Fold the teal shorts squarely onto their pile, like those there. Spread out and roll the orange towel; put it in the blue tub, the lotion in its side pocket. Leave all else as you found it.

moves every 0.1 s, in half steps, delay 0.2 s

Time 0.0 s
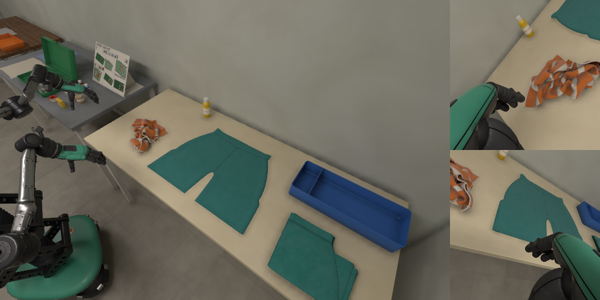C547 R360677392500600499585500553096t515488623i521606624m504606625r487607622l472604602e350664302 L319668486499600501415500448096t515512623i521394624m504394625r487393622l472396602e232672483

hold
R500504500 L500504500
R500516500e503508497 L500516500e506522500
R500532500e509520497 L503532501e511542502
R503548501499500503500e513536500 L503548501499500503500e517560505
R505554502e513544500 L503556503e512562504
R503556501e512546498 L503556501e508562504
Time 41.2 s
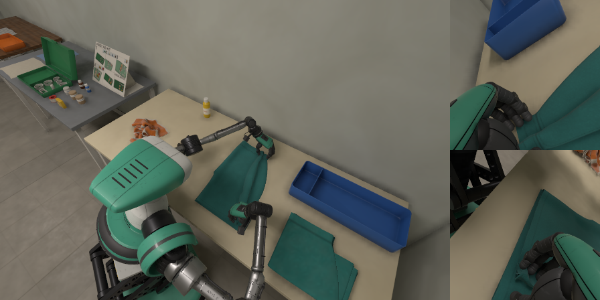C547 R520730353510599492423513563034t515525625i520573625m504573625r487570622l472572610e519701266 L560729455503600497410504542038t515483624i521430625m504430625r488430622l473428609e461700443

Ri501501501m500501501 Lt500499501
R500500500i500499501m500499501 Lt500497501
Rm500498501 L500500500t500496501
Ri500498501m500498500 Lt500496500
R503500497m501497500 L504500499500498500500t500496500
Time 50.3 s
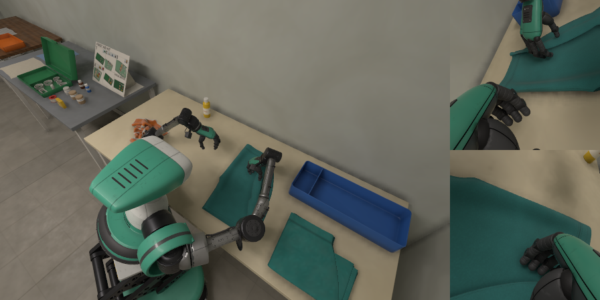C547 R544729418512598484443520580051t515514625i521580625m504580626r487580622l472583610e528697332 L483705446500600500400500494047t515484625i521422625m504423625r488422622l472420609e402714471

hold
R500504500
R500504500
R500498500i499501500
hold
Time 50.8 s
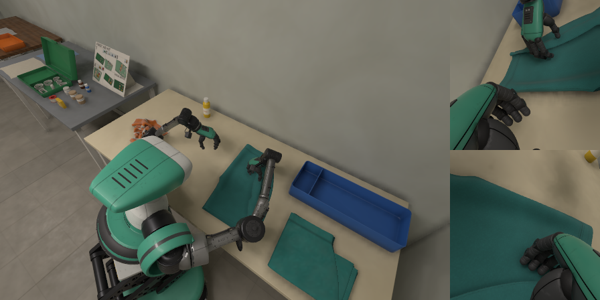C547 R545730417512598484443520580051t515514625i521580625m504580625r487580622l472583610e528697332 L483705446500600500400500494047t515484625i521422625m504423625r488422622l472420609e402714471

Rm501501500
hold
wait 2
R498496501m499500500
R498494501
Ri501500500
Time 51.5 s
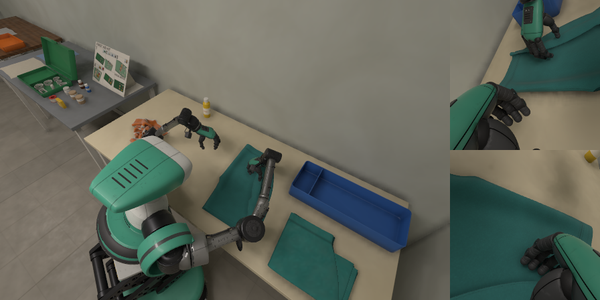C547 R544730417512598484443520580052t515514625i521580625m504581625r487580622l472583610e528697332 L483705446500600500400500494047t515484625i521422625m504423625r488422622l472420609e402714471

hold
hold
R506498494
R512498487
R517498483
R515500484
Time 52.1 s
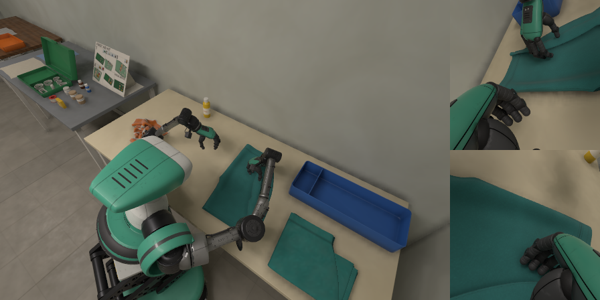C547 R545729417512598484443520580052t515514625i521580625m504581625r487580622l472583610e528697332 L483705446500600500400500494047t515484625i521422625m504423625r488422622l472420609e402714471

R516500486
R516500486
R516500486
R516500486
R515498484
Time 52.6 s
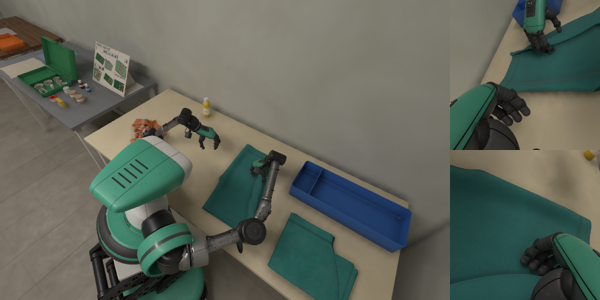C547 R549729413512598484443520580052t515514625i521580625m504581625r487580622l472583610e529697329 L483705446500600500400500494047t515484625i521422625m504423625r488422622l472420609e402714471

R515498484
R514498486
R514500486
R516500486
R515500484
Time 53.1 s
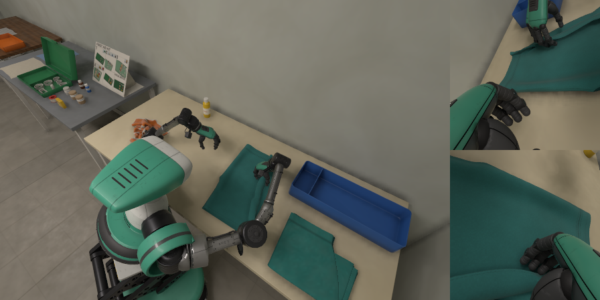C547 R554729409512598484443520580052t515514625i522580625m504581625r487580622l472583610e529697327 L483705446500600500400500494047t515484625i521422625m504423625r488422622l472420609e402714471

R516498486
R516498486
R516498486
R514500486
R509500490
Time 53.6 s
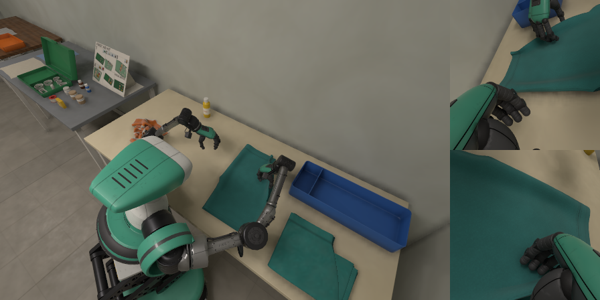C547 R558729405512598484443520580052t515514625i522580625m504581625r487580622l472583610e530697326 L483705446500600500400500494047t515484625i521422625m504423625r488422622l472420609e402714471

hold
hold
hold
R497484491503508501500t500499500r500501500
R496468482505516502500i500501500m500501500l500501500
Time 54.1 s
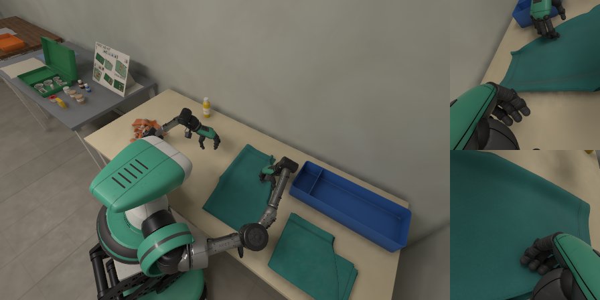C547 R559729404512598484443520580052t515514625i521580625m504581625r487580622l472583610e530697325 L483705446500600500400500494047t515484625i521422625m504423625r488422622l472420609e402714471

R496460476508518504500
R496460476508518505500t500499500r500501500e508492457
R497462475508520505500
R498464477508520505500
R497472475505526502500
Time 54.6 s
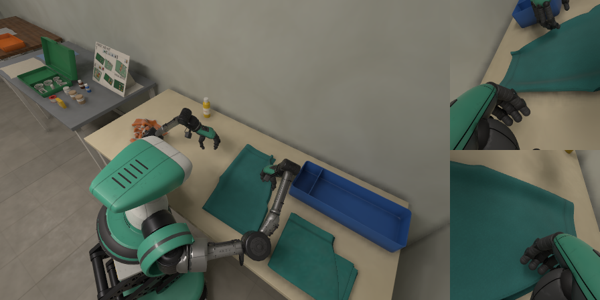C547 R558721399506599488456513589054t515513625i522581625m504581625r487582622l472584610e532695315 L483705446500600500400500494047t515484625i521422625m504423625r488422622l472420609e402714471

R495480474503532501500
R496486472502536499500
R496488472502538499500
R496488472502538499500
R496488472502536499500
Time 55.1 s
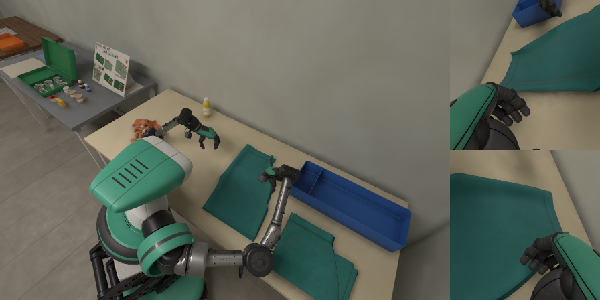C547 R557716392503599490483510598054t515512625i522581625m504581625r487582622l472584610e532696303 L483705446500600500400500494047t515484625i521422625m504423625r488422622l472420609e402714471

R496486472502536499500
R496486472502536499500
R496488472501536497500
R496488472501536497500e493488462
R497488474502536499500
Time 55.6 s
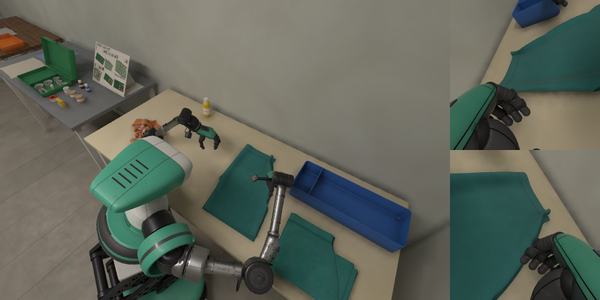C547 R557712385501600492516508598054t515512625i522581625m504581625r487582622l472584610e531696292 L483705446500600500400500494047t515484625i521422625m504423625r488422622l472420609e402714471

R496486472502538499500t500499500i499501500m500501500r500501500l500501500
R498488471500538500500
R496486472500536500500i500501500
R497488474502536499500
R496488472501536497500
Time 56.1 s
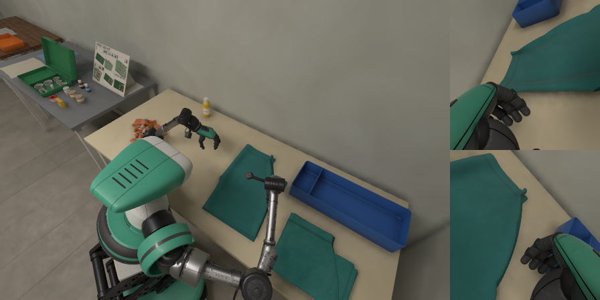C547 R556709378499600493547507588055t515512625i521582625m503582625r487583622l472585610e529693284 L483705446500600500400500494047t515484625i521422625m504423625r488422622l472420609e402714471

R496486472501536497500
R496486472502536499500
R496486472502536499500
R496488472500536500500
R497488474500536500500
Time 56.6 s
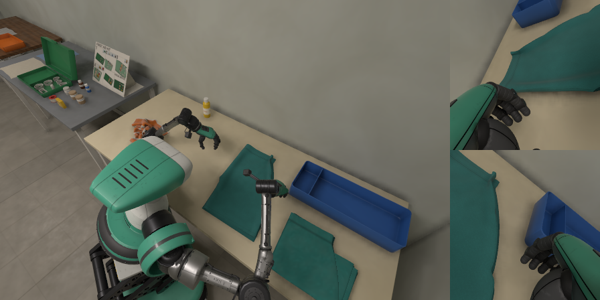C547 R555706371499600495573504568056t515512625i521582625m503582625r487583622l472585610e527692279 L483705446500600500400500494047t515484625i521422625m504423625r488422622l472420609e402714471

R497488474501538497500e495484493
R496486472501538497500
R495486470501536497500
R494490472500536500500
R497488474500536500500t500499500
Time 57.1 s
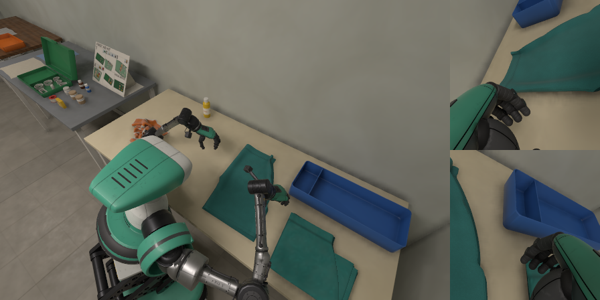C547 R554703363499600497592502540056t515512625i521582625m503582625r487583622l472585610e526689277 L483705446500600500400500494047t515484625i521422625m504423625r488422622l472420609e401713471

R497488474500536500500
R496486472502536499500
R494486472502536499500e499486498
R496488472501536497500e497476497
R496488472499536498500e497474497
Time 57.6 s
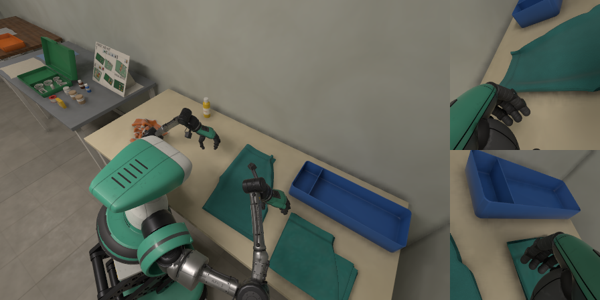C547 R553700356499600499600501508056t515511625i521582625m503582625r487583622l472585610e525687277 L483705446500600500400500494047t515484625i521422625m504423625r488422622l472420609e402713471

R497486474500534500500e496470499
R498492482500522500500e497482497
R499496492500510500500e498490501
hold
hold
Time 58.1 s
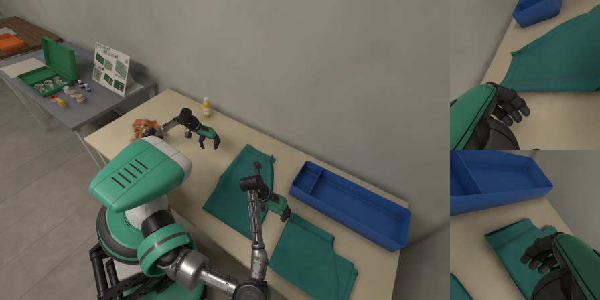C547 R552698351500600500599500485056t515511625i521582625m503582625r487583622l472585610e525682276 L483705446500600500400500494047t515484625i521422625m504423625r488422622l472420609e402714471

R498508513500486500500i500501500m501501500r500501500l500501500 L507504489500492500500t500501500m500499500l500499500
R499512526500474500500t500499500r500502500e497492497 L516506479500484500500t500502500i500499500m500498500r500499500l500498500
R500516530500468500500i500501500m500501500e495494493 L521508475500478500500e527492503
R500514530500468500500i500501500m500501500l500501500e498500494 L519508476500478500500i500498500r500498500e519482506
R498514530500468500500 L518508474500478500500l500499500e523482504
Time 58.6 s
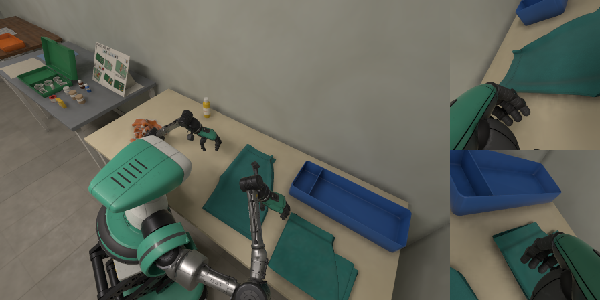C547 R553700355500600500600500499058t515510625i521583625m504583625r487584622l472586610e524681275 L486706443500600500401500484049t515485625i521422625m504421625r488421622l472418609e405713471

R499512532502468499500t500499500i500501500m500501500 L518508474500480500500t500501500m500499500r500498500l500499500e527484503
R498514530502468499500 L518508474500480500500r500499500l500499500e527480503
R500514530502468499500i500501500m500501500r500501500 L519508476500480500500t500502500i500498500m500498500r500499500l500499500e526476501
R498514530502468499500 L519508476500478500500r500499500l500499500e528474501
R498514530500468500500t500499500i500501500m500501500l500501500 L519510476500478500500t501502500l500498500e530474500
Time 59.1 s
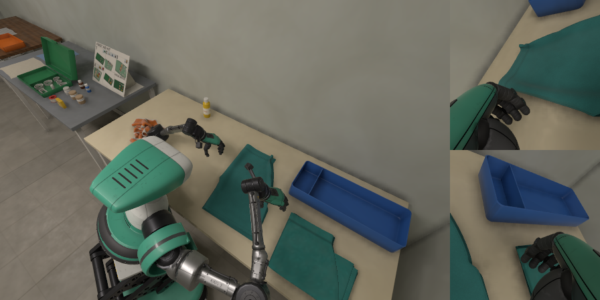C547 R552704363500600499596500528060t515510625i521584625m504584625r487585622l472587610e524683275 L491709437500600500406500466052t514486625i521420625m504420625r488419622l472417609e412708472

R500516530500468500500 L519510476500480500500r500499500e532474499
R500514530502468499500i500501500m500501500r500501500 L519508476500480500500t500502500i500499500m500498500r500498500e535474496
R500514530502468499500 L518508474500480500500t500501500e538472493
R498514530502470499500t500499500m500501500l501501500 L518508474502478499500t500501500i500498500l500499500e538470493
R498514530500470500500 L519508476500478500500t500501500r500499500e538470493
